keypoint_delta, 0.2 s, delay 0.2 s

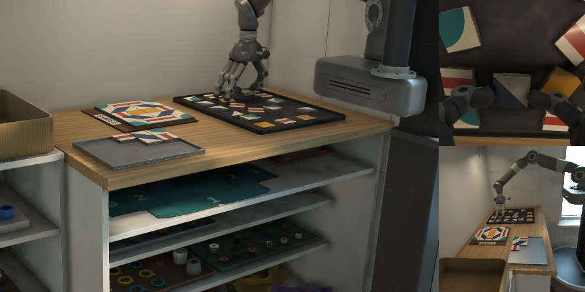R 109 459 2091, 1 100 1, -81 1 -58, 41, tips 0 -34 158, 30 97 175, 0 30 160, -30 97 175. Base. Camera 498, 1 30 95, 100 -4 0

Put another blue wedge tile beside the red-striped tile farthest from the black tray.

R474476462490501485508500511t500505498i500502499m500493497r500502499 B500500500
